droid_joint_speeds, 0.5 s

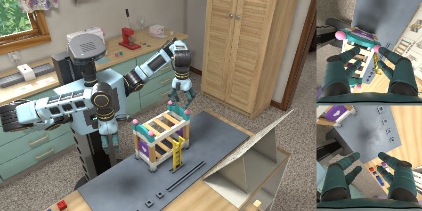R joints 136 34 -106 93 -52 99 -93, 430 -132 284, 0 0 -100, 86 -51 0, 38, tips 19 -27 131, 19 27 131, -19 27 131, -19 -27 131. L joints 151 51 -123 100 -53 101 61, 416 257 285, 0 0 -100, 94 34 0, 39, tips 18 28 131, 19 -27 131, -19 -27 131, -19 27 131. Torso joints 524. Base. Camera 1071 -427 923, -63 53 -57, 66 75 -4

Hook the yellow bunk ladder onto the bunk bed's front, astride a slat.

[0.00, 0.00, 0.00, 0.00, 0.00, 0.00, 0.00, 0.66, 0.000, 0.000, 0.000, 0.000, 0.000, 0.000, 0.000, 0.000, 0.000, 0.000, 0.000, 0.000, -0.40, -0.50, 0.13, -0.40, 0.01, -0.22, -0.33, 0.56, 0.000, 0.010, 0.000, 0.000, -0.008, 0.000, 0.000, -0.012, 0.000, 0.000, 0.011, 0.000, 0.000, 0.000, 0.000, 0.000]
